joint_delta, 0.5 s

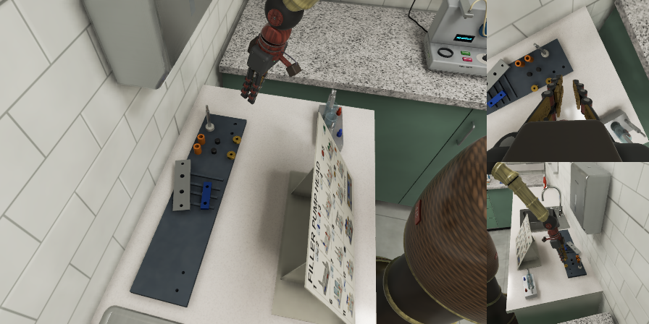R joints 15 29 27 86 -2 21 6, 693 -184 170, 27 -9 -96, -32 -95 0, 22. Torso joints 431. Base. Camera 480 478 779, 21 -56 -81, -94 -33 -1

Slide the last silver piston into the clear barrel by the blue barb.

R480574471405613552241500 B500500500
